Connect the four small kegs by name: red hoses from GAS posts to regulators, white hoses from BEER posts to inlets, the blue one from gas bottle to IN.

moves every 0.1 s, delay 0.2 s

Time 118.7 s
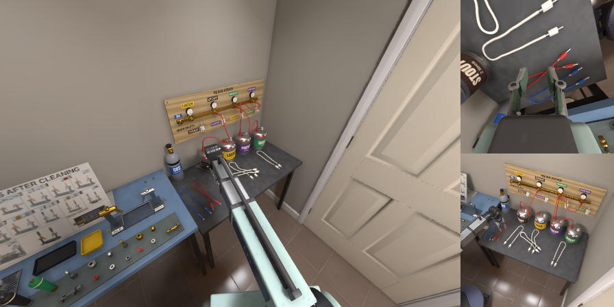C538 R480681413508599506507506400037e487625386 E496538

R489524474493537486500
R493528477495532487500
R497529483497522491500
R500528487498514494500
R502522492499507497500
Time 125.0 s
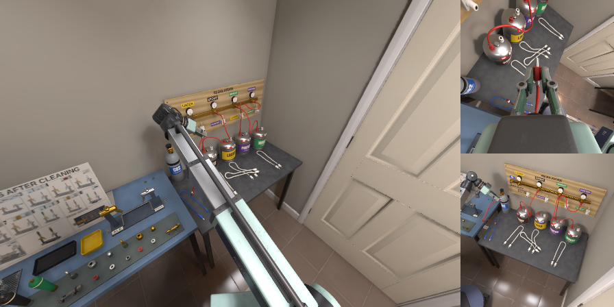C538 R465606425552567553585462465015e450576376 E496538

R511496507495474468500
R512496507495475467500
R511497508495477467500
R509498511496480468500
R501500517497484471500
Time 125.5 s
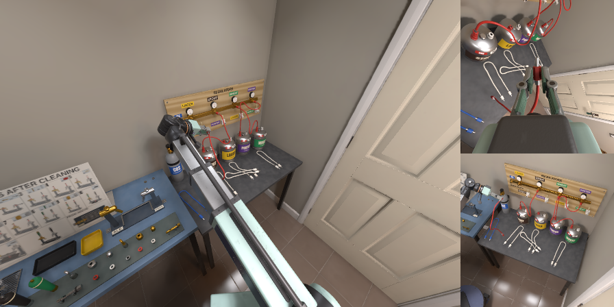C538 R470604428553547571565424503015e455585369 E496538

R491504526497488476500
R478510538498492484500
R468514547
R461518552499498497500
R459517553
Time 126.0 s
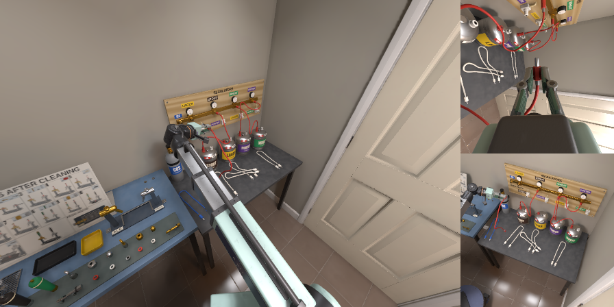C538 R469604437550530581527405518015e455594372 E496538

R461515550
R465511545
R472507536
R478503528
R485500519
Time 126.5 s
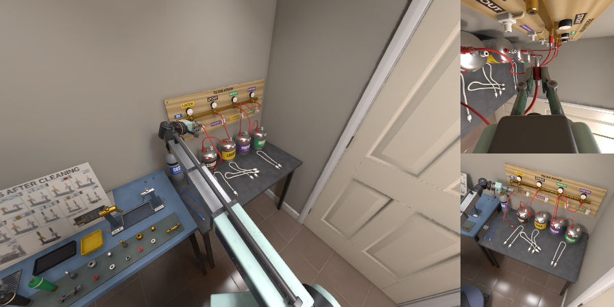C538 R452611459550529582524405519015e439599393 E496538

R490499512
R495500506
hold
hold
hold
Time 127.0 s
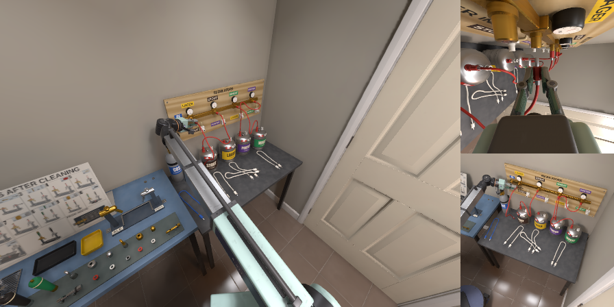C538 R446612468550529582524405520015e432600402 E496538

hold
hold
hold
R498499502
R497499504
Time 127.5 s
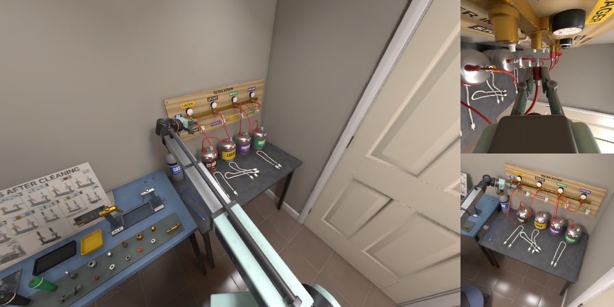C538 R446612468550529582524405520015e432600402 E496538

R496500506
R496500506
R496500506
R496500505
R495500505
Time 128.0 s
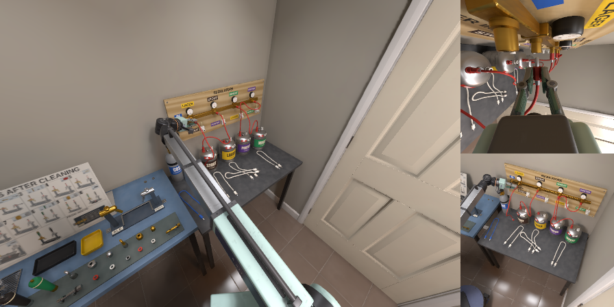C538 R444612470550529582524405520015e431600404 E496538

R495500505
R495500506
R495500506
R495500506501499500500
R494501507
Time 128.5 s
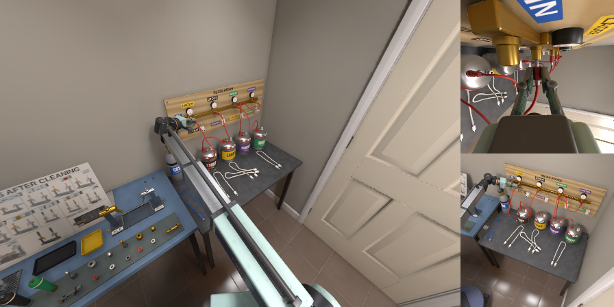C538 R443612472550529582524405520015e429600406 E496538

R493501507501498500500
R493501507
R491501508
R490502509500497500500
R489502511
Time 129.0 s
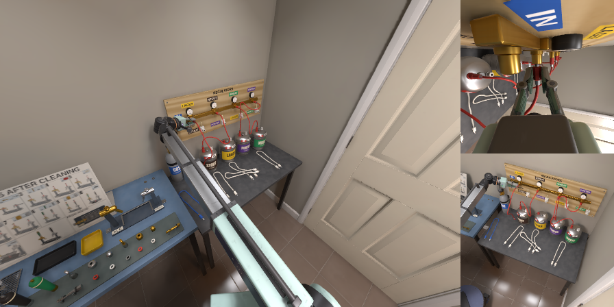C538 R441612474550529582524405519015e428600408 E496538

R489502511
R488503511500496500500
R486503513
R485503515
R483503516
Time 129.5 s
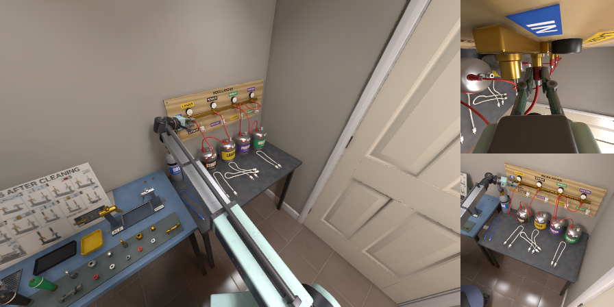C538 R440612475550529582524405519015e426600410 E496538

R498503503500500500500
hold
hold
hold
hold
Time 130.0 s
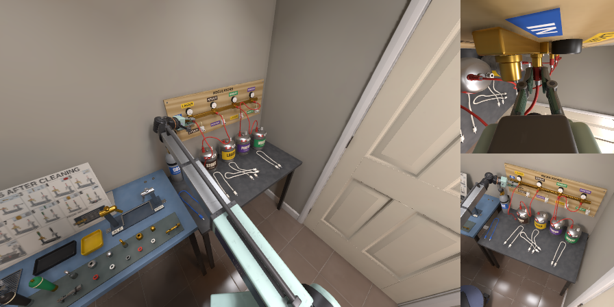C538 R441612475551529581524405519015e427600409 E496538

hold
R499502500
R501501498499500500500
R502500498
hold
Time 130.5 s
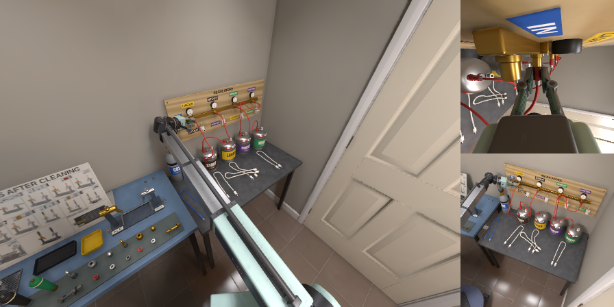C538 R441612475551529581524405519015e427600409 E496538

hold
hold
hold
hold
hold
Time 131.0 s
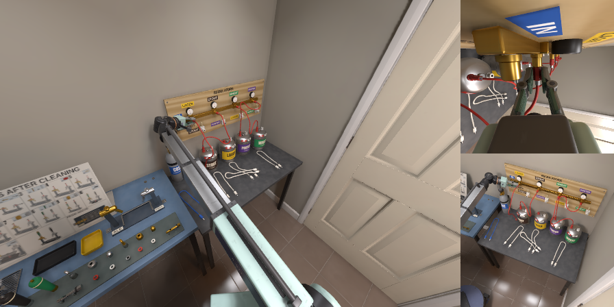C538 R441612474550529581524405519015e427600408 E496538

hold
hold
hold
hold
hold
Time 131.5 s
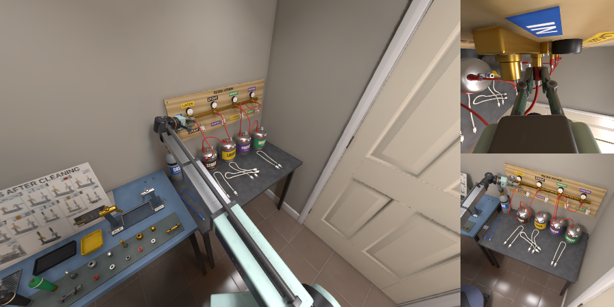C538 R441612474550529581524405519015e427600408 E496538

R500499500500500500500
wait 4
R500500500
hold
hold
hold
R500500500500500500521
hold
hold
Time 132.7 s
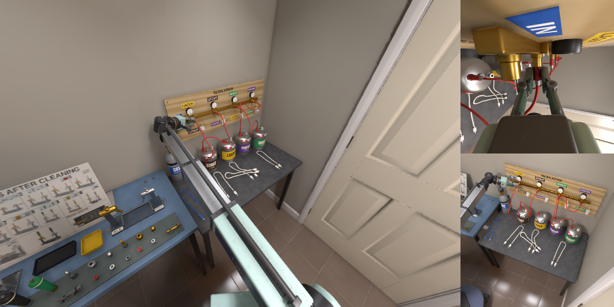C538 R441612475550529581524405519015e427600409 E496538

hold
R500500498
R499499494
R499498488
R499496479498500502500
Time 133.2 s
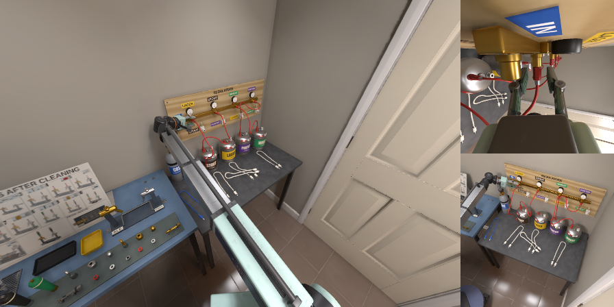C538 R441612474550529581524405519036e427600408 E496538

R502494470496500505500
R509494459493499510500
R517497452490499513500
R527506449487498517500
R533516450486498519500
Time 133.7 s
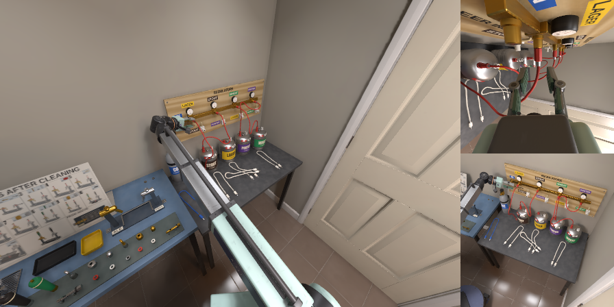C538 R442610462547537580531408525036e429595399 E496538

R537528454485499520500
R538536458484500520500
R538543462483500520500
R538547464483500520500
R539548464482501520500
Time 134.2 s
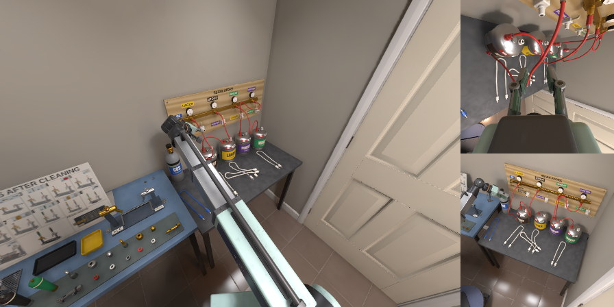C538 R457620441531565569554428544036e451589383 E496538

R539548464482501520500
R539548464481501519500
R539548464481502518500
R538548464481502518500
R537546466481502517500
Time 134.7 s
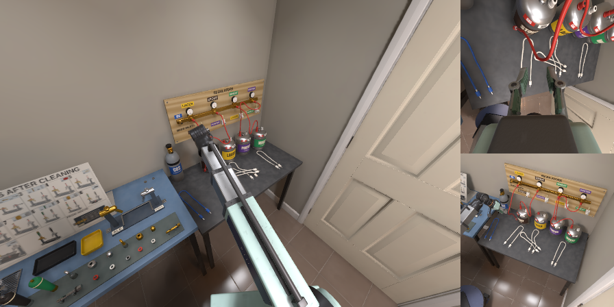C538 R474642425508587548572462558036e478597377 E496538

R533541469483502515500
R527533475486502512500
R520525481489501508500
R513515488493501505500
R506508494
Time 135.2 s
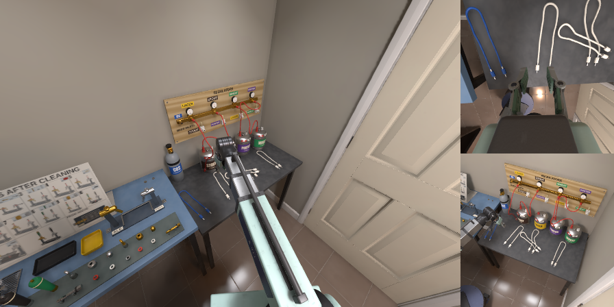C538 R489660412488596525579494561036e502609374 E496538

R503503498499500501500
hold
hold
hold
R495502503502504500500
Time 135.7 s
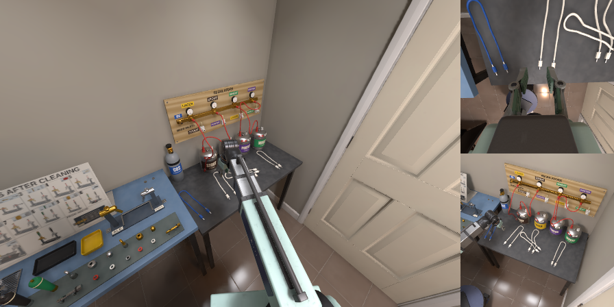C538 R492663410484597520579500561036e508612374 E496538

R490506507504508500500
R481512514508516500500
R473517520512523501500
R463523526517531503500
R457527531521535504500
R453529533524537507500
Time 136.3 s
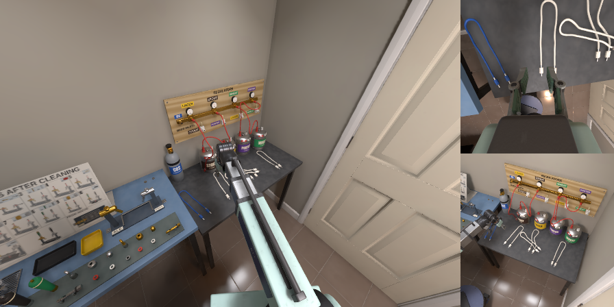C538 R486667414488595531588496547036e501616373 E496538

R452529534526537509500
R452529534528535512500
R453529534528533514500
R457530533527528514500
R462531532525524514500
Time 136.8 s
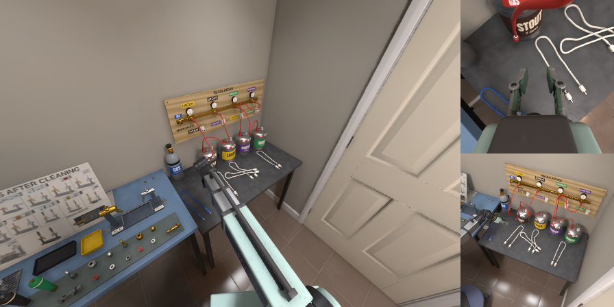C538 R466679428506577563600499492036e476635371 E496538

R471530528520518512500
R481527524515513509500
R491521517509507505500
R497514511
R500508506
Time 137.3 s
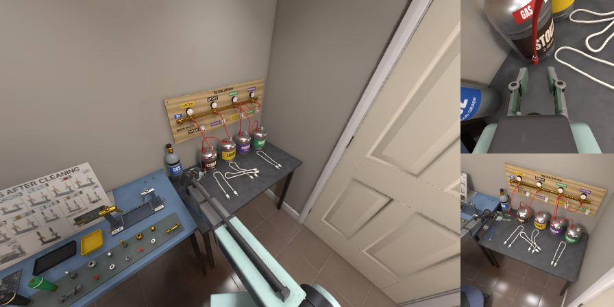C538 R451692442519554582589525463036e455657375 E496538

hold
hold
hold
R501502502
R501504506
R502507511
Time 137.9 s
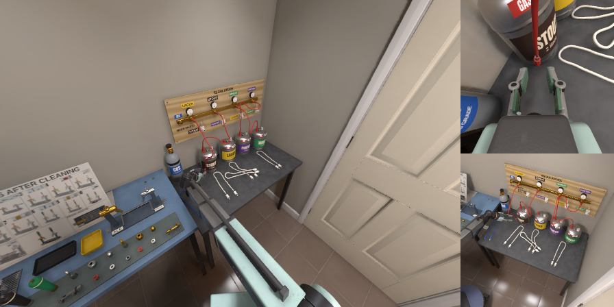C538 R450696445520551583588528461036e453662377 E496538

R503509515
R504512519
R505513521
R505512519
R504510515
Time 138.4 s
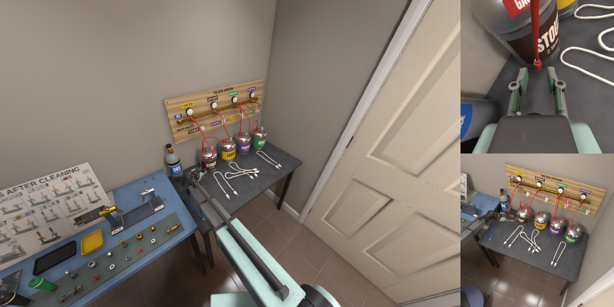C538 R451699450520551583588528462036e454665382 E496538

R502506510
R501504506
hold
hold
R501500501500500500464
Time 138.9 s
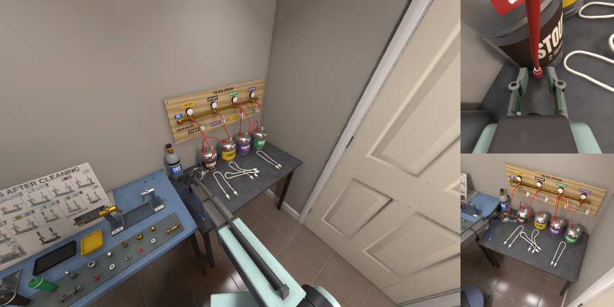C538 R453703456520551583588528461036e455668388 E496538

hold
hold
hold
hold
hold
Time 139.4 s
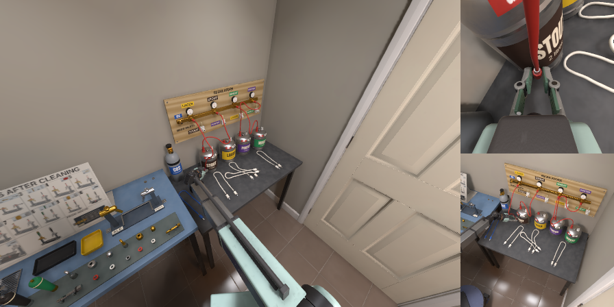C538 R453703456520551583588528462016e455668388 E496538

R500499499
R499495498
R499491497
R499484496
R499480495
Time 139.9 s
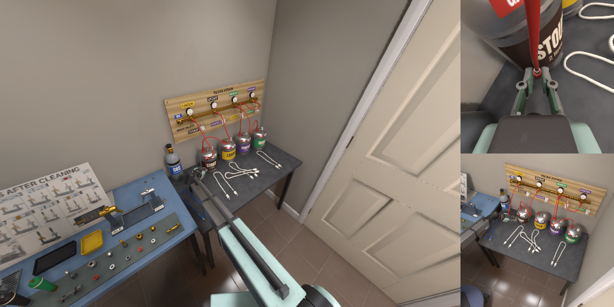C538 R453702456520551583588528462015e455668388 E496538

R499480494
R499484495
R499490497
hold
hold
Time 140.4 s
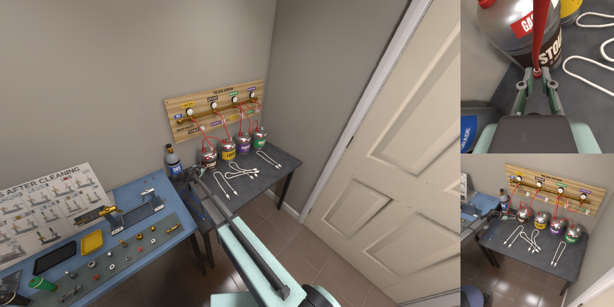C538 R453695454520552583588528462015e455661386 E496538

hold
R505496499499498500500
R513491497498495499500
R526482494497491498500
R538474491496488496500
R549465487496484495500
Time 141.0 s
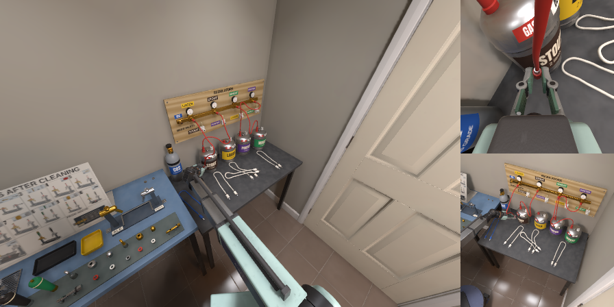C538 R454693453518552583589527463015e457659385 E496538

R556460485495482494500
R560457484496480494500
R561457485496480494500
R558458489497479494500
R553460496498479494500
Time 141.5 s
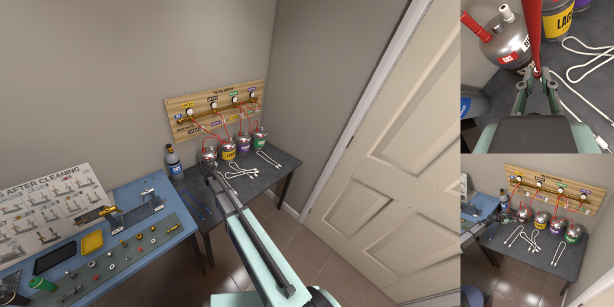C538 R475678448503557582597519484015e484644379 E496538

R541465512499479494500
R528470529499479495500
R512475549500478495500
R501479563500478495500
R495482571501478495500
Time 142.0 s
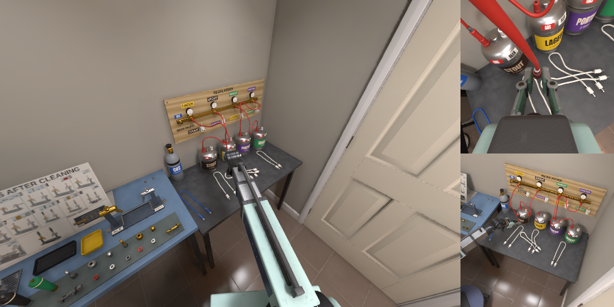C538 R496662449483561577598510514015e512628381 E496538

R493483574502478496500
R493484573502479496500
R492487570503480497500
R491494561503483497500
R490501551502487498500
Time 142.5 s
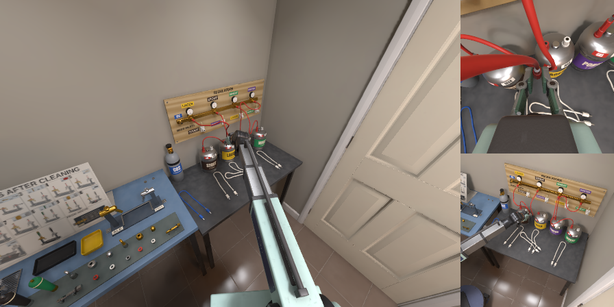C538 R495653479462562569589503546015e520620415 E496538

R490509536501492499500
R491513524
R493513514
R494510508
hold
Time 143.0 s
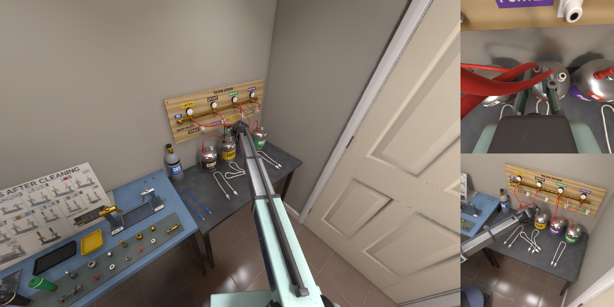C538 R491654500452562562579500561015e522620440 E496538

hold
hold
hold
R500502501
R501503502
R501505502
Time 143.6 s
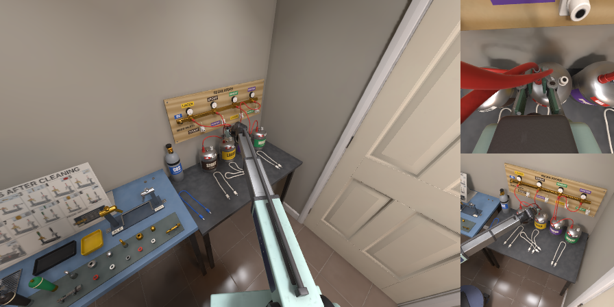C538 R490657502452562562579500561015e520623442 E496538

R501507502
R500508501
R500508501
R500507500
R500507500
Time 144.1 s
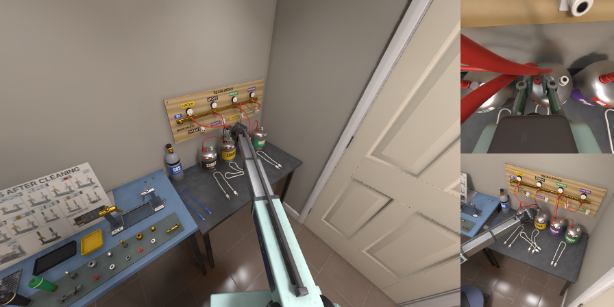C538 R490659503452562562579500561015e520625442 E496538

R500508500
R500508501
R500509501499499499500
R500510501
R500512501498499499500
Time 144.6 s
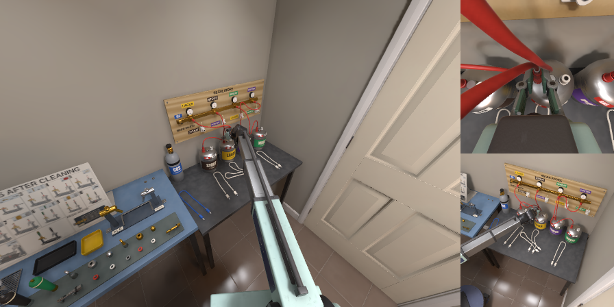C538 R490661503452561563579499561015e520627442 E496538

R499512502
R499511502
R499512502497500499500
R499514502
R499515502
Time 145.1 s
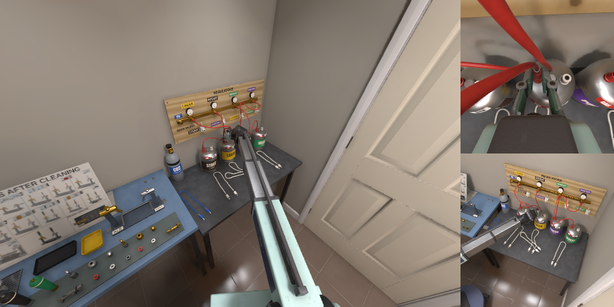C538 R490662503451561563579499562015e521628443 E496538

R499517502496499498500
R499518502
R499520502
R499522502
R499524502
R499523502
